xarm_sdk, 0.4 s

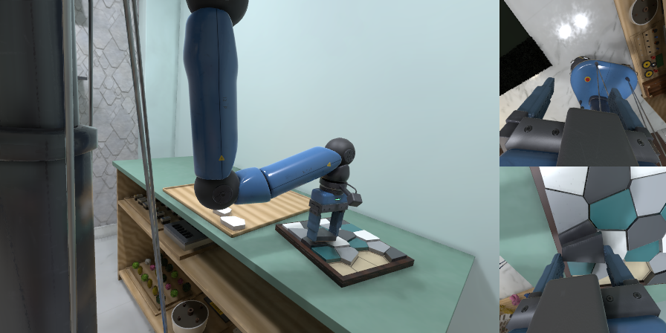R 183 -535 820, 1 1 -100, 42 -91 0, 70. L 321 225 817, 0 0 -100, 0 -100 0, 94. Base. Camera -441 -262 1133, 97 -8 -23, -6 -99 11
right.set_servo_cartesian([183.1, -535.1, 820.4, -179.8, -0.5, 24.7])
right.set_gripper_position(629)
left.set_servo_cartesian([321.3, 225.1, 817.1, 180.0, 0.0, 0.0])
left.set_gripper_position(850)
base.move(0.0, 0.0, 0.0)

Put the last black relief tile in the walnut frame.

right.set_servo_cartesian([117.9, -615.6, 821.0, -179.8, 0.0, 35.9])
right.set_gripper_position(542)
left.set_servo_cartesian([321.2, 225.0, 817.2, 180.0, 0.0, 0.0])
base.move(-0.1, -0.1, 0.0)
